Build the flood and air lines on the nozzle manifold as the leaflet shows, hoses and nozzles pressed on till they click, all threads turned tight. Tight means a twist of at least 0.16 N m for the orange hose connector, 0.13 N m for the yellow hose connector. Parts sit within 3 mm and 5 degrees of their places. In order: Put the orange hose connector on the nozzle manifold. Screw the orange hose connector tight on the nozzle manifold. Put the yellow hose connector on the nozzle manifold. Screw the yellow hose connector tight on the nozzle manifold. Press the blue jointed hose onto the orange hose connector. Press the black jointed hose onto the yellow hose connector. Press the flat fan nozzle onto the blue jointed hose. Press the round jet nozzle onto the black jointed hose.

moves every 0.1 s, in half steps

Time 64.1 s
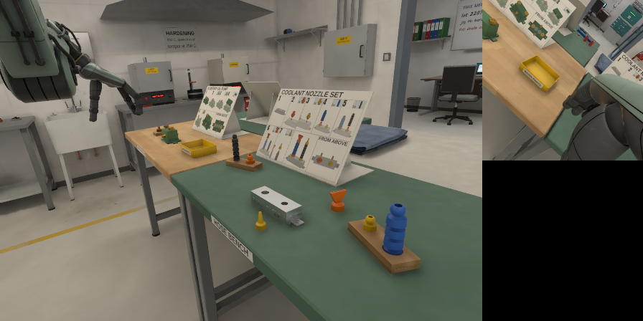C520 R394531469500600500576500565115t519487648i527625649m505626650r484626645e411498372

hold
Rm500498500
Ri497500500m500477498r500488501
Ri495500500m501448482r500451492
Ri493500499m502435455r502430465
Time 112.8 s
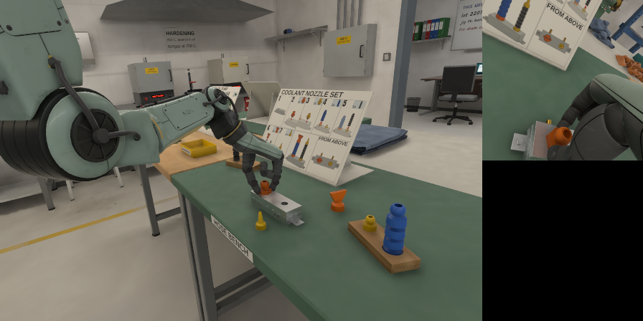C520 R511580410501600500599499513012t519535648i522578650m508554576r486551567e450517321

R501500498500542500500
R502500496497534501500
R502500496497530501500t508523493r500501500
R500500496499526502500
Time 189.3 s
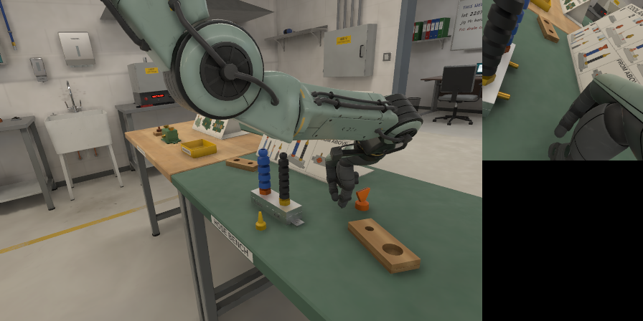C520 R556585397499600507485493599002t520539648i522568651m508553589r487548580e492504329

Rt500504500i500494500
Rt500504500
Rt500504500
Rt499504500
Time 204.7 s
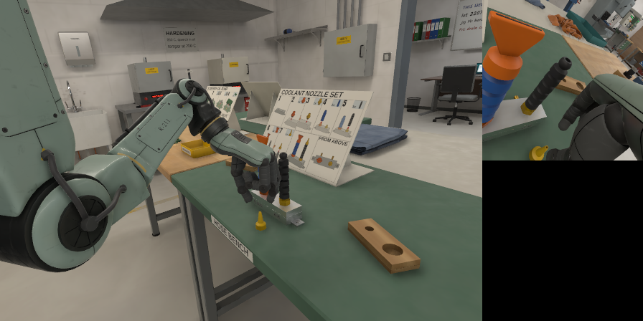C520 R506572382507600497594492467018t519530649i520582650m508552589r487548579e446538310

R500518500
R500538500
R501546498
R501546498502500501500
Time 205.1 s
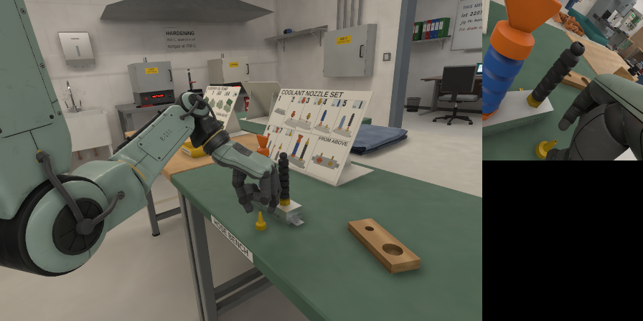C520 R506580382507600497594492467018t519530649i520582650m508552589r487548579e445538309

R500538500
R500526500
R500516500
R500512500
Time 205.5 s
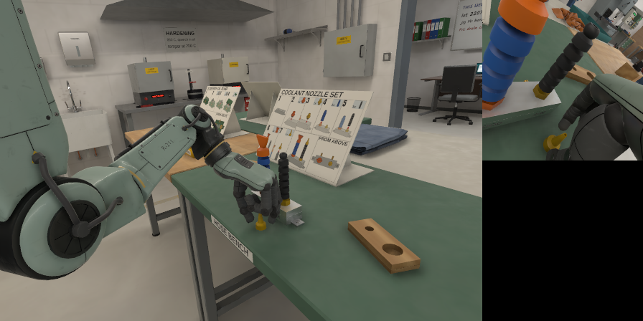C520 R506586382507600497594493467018t519530649i520582650m508552589r487548579e445538308

hold
hold
hold
Rt500504500i500495500
Rt500505500i501493500
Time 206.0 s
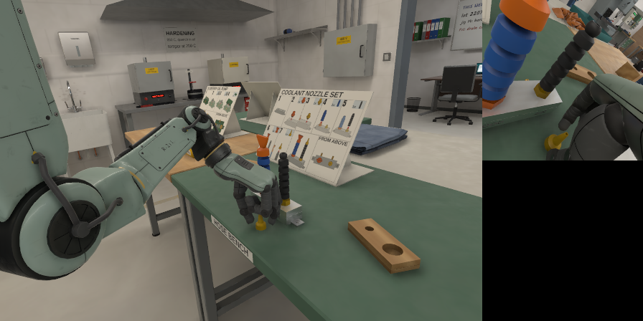C520 R506586382507600498594493467018t519530649i520582650m508552589r487548579e445538308

Rt500505500i501493500
Rt500505500i501493500
Rt500504500i501494500
Rt500504500i501494500
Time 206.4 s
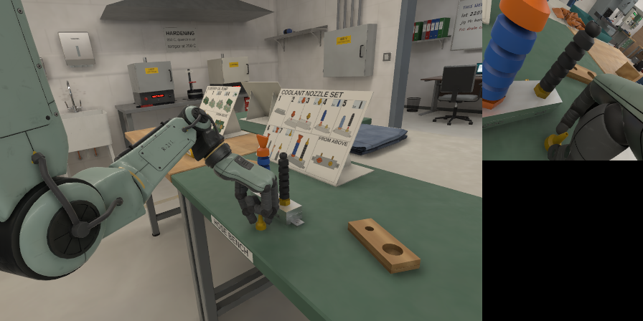C520 R506586382507600498594493467006t519537649i521573651m508552590r487548579e445538308

Rt500505500i501494500
Rt500505500i500494500
Rt500505500i500493500
Rt501505498i501493497m500500499
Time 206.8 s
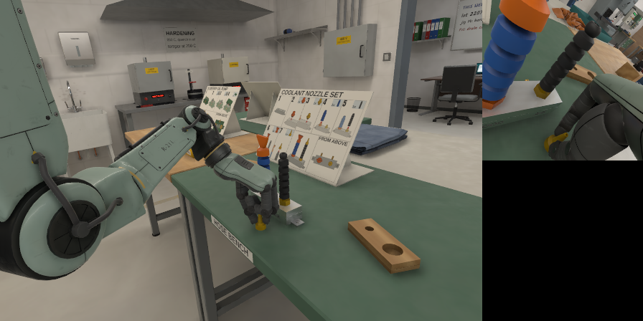C520 R506586382507600498594493467001t519541649i521568651m508552590r487548579e445538308

Rt501511496i502487495m500500496r500500497
Rt502517494i503483493r500500496
R500496500i503485494m500500496
R500488500t502518495i503484494m500500496r500500497
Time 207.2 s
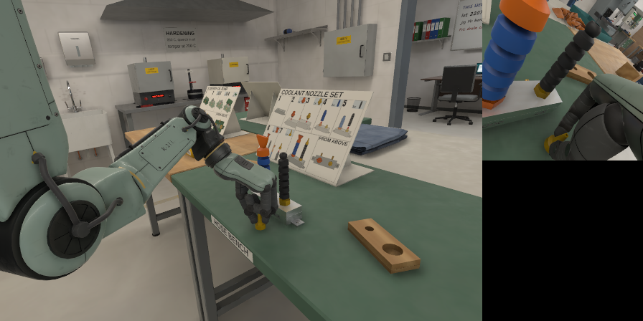C520 R506586382507600498594493467000t519541649i522566650m508552586r487548576e445538308

R500478500m500500496r500500497
R500468500m500500496r500500497
R500464500m500500496r500501497
R500466500i502483493m500500496r500501497
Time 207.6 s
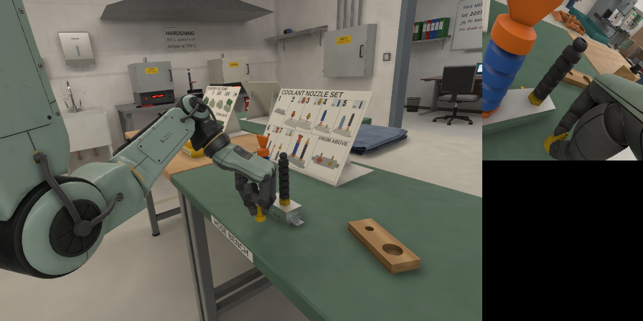C520 R506580382507600498594493467000t519542649i522567650m508553580r487549572e445538308

R500476500
R500488500m500501497r500501497
hold
hold
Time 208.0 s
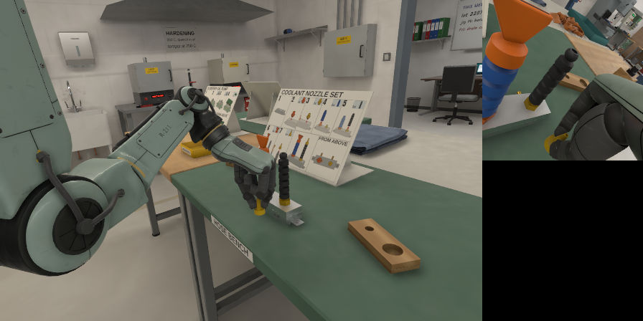C520 R506576382507600498594493467000t519542649i522566650m508553577r487550569e445538309

Ri503483494r500502499
R500488500500496500500
R500466500500486500500
R510448494500478500500
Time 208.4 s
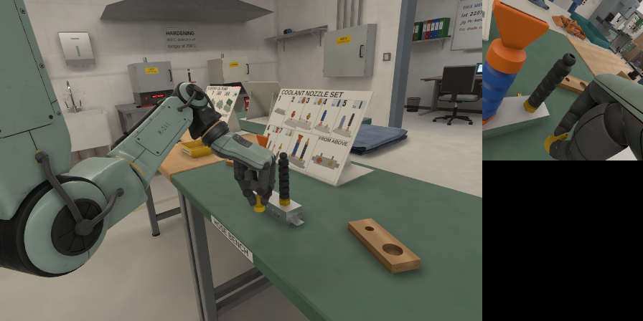C520 R506573382507600498596493472000t519542649i522567651m508554576r487552568e445538308

R526438484500472500500
R539434479500470500500
R549438482499470502500
R550438493500468500500
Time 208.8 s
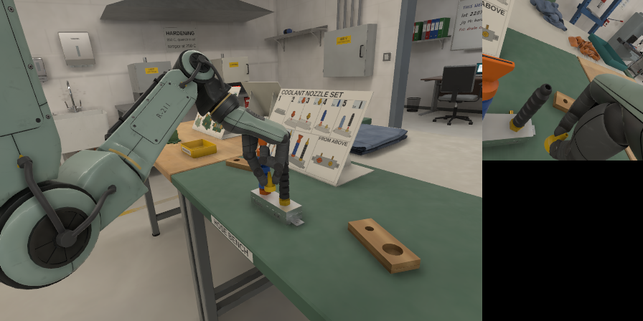C520 R512560379506600499599494491000t519542649i522567651m508554576r487552568e444538306

R545434509500468500500
R536432522500470500500
R527432536500470500500
R516438544500472500500
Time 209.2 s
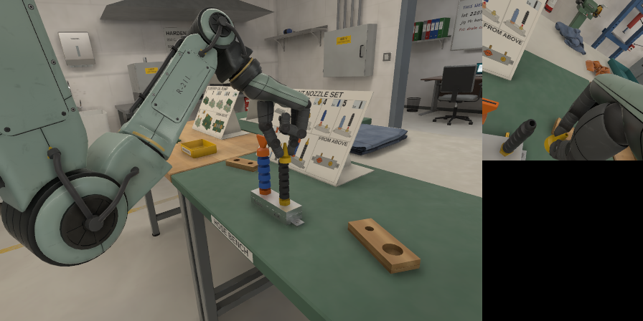C520 R522544383505600501598495518000t519542649i522567651m508554576r487552568e450538315

R504452546500474500500
R497466543500478500500
R495476533500486500500t504517494
R497484521500492500500
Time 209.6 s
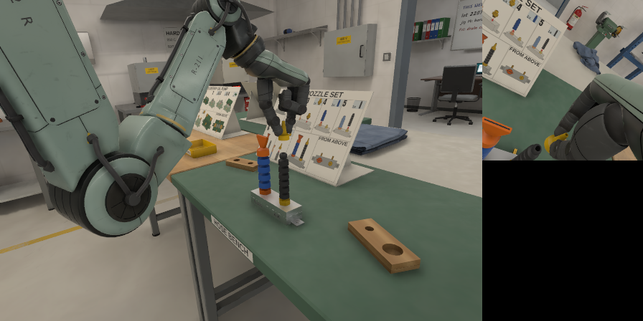C520 R522535392505600501594495534000t519542649i522567651m508554576r487552568e456536324

hold
hold
R501500498502500501500
hold
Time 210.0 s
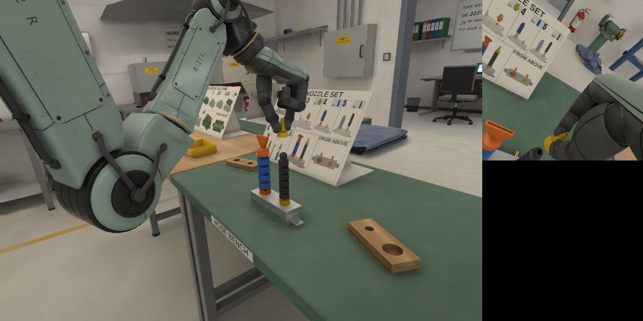C520 R522534393505600501593495535000t519542649i522567651m508554576r487552568e456536324

hold
R502520501
R502540501
R501544498503500499500
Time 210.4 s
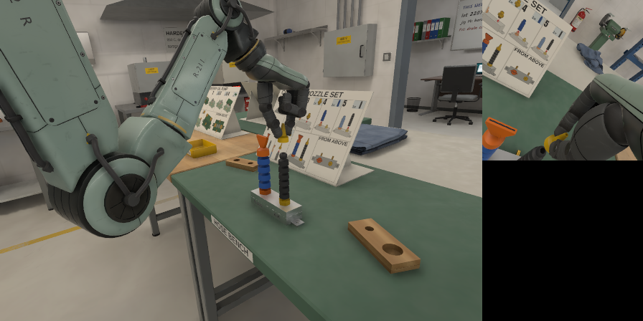C520 R522539393505600502593495535000t520542649i522567651m508554576r487552568e455537322

R499538497
R500528500
R500518500
R500514500
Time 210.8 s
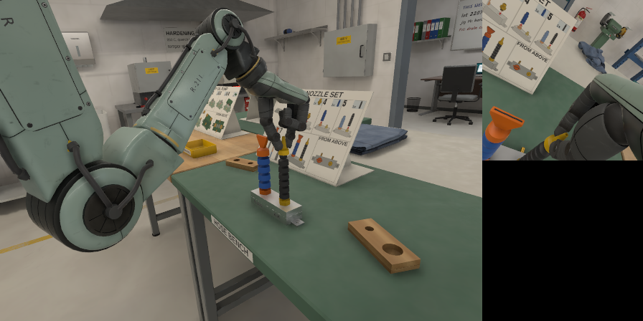C520 R522545393505600503593494535000t520542649i522567651m508554576r487552568e452538318

R500514500
R500516500
R500520500
R500524500
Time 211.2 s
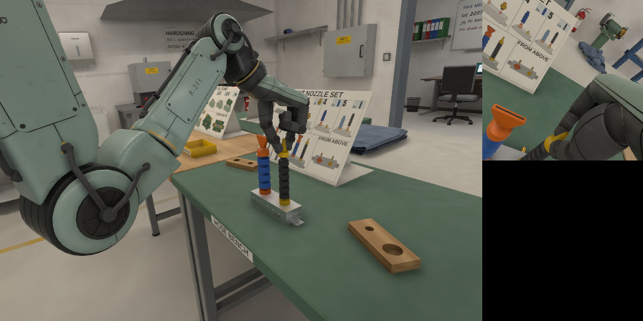C520 R522546393505600503593494535000t520542648i522567651m508554576r487552568e451538317

R500526500
R500520500
Rt502516495
R502512501
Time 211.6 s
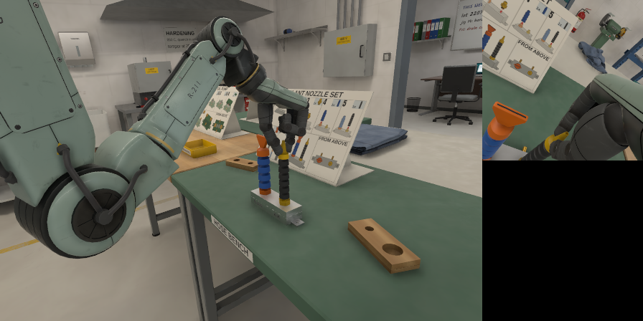C520 R522548393506600504593493535000t519542648i522567651m508554576r487552568e451538316

R502504501
R500498500
R500494500
hold
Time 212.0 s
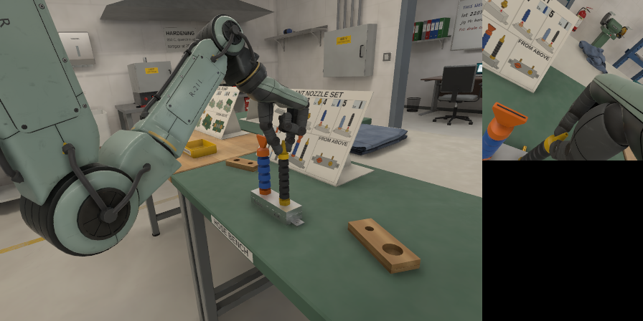C520 R522547393505600503593495535000t519542648i522567651m508554576r487552568e451538317

hold
Rt501513496i502487495
R500496500500498500500t501504499i501496499
Rt500499500i500501500
R500492500
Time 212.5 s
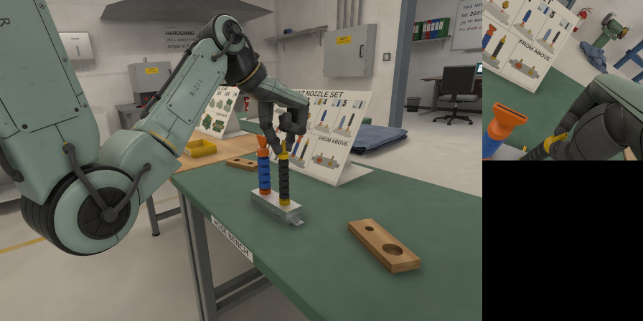C520 R522547393505600503593494536001t519540649i522568651m508554576r487552568e451538317

R500472500i500501500
R500450500t500499500
R500440500499502502500t500497500i499504500m500500501r500499501
R500438500t500494500i499509499m500500502r500498505
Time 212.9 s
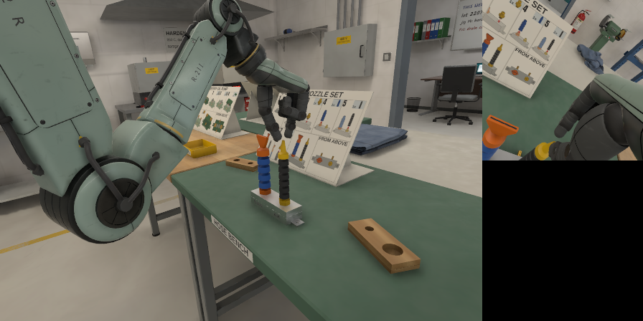C520 R522537393505600503593494535003t519539649i522569651m508554576r487552568e455537322

R500450500t500491500i498511499m500499509r500497508
R500464500t500489500i498512500m500499506r500497508
R500482500t500488500i498511500m500497506r500499506
R500494500t500489500i499511500m500499504r500500504
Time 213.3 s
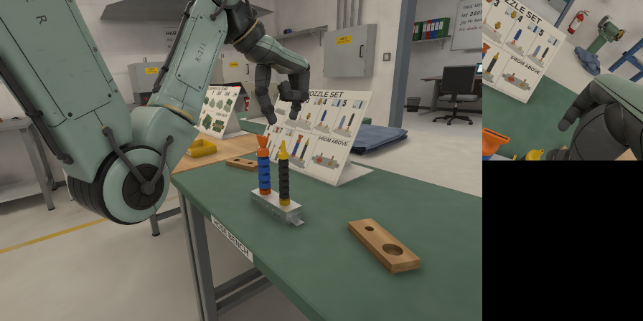C520 R522529393505600503593495535020t519527649i520582650m508552584r487548577e459535327

Rt500489500i499511500m500499504
Rt500489500i500511500
Rt500493500m500501503r500500501
Rt500497500
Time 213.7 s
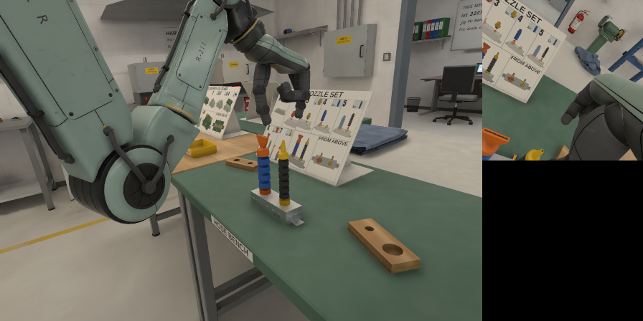C520 R522529393504600503593495535039t519515649i519596650m508551588r487549579e459535328

Rt500501500
hold
hold
hold
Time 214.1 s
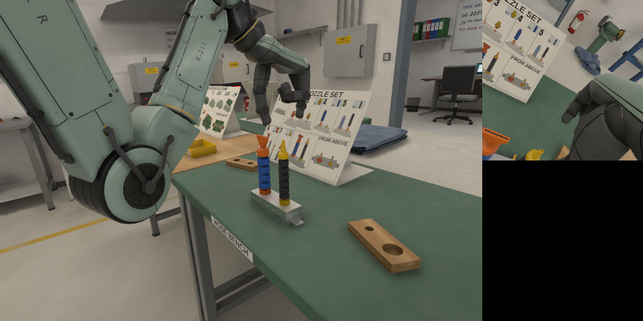C520 R522529393504600503593495535039t519516649i519597650m508552590r487549580e459535328

hold
hold
hold
hold
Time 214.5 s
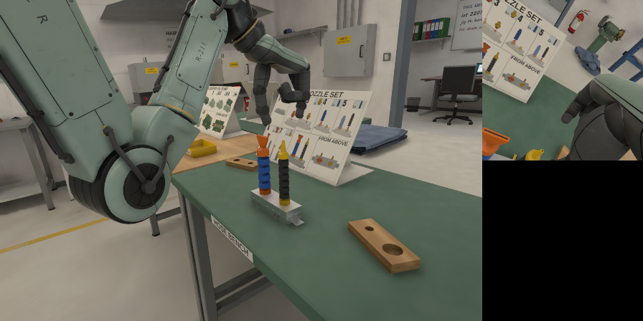C520 R522529393504600503593495535039t519516649i519597650m508552590r487549580e459535328

done
